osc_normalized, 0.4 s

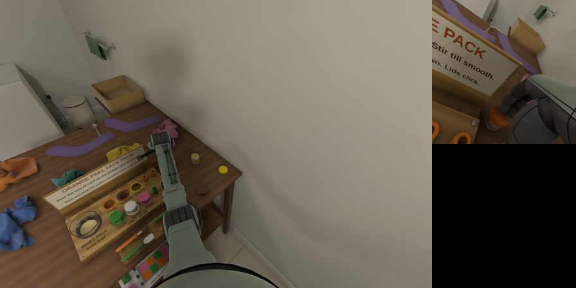R 761 299 68, 1 0 -100, 86 51 0, 58, tips 20 18 149, 31 94 150, 8 95 150, -13 49 80. Base. Head 0 44. Camera 111 0 814, 72 0 -70, 0 -100 0

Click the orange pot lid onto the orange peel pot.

[-0.005, 0.003, -0.168, 0.000, 0.000, 0.000, 0.00, 0.000, 0.000, 0.000, 0.000, 0.000, 0.000, 0.000, 0.000, 0.000, 0.000, 0.000, 0.000, 0.000, 0.000, 0.000, 0.000, 0.000]
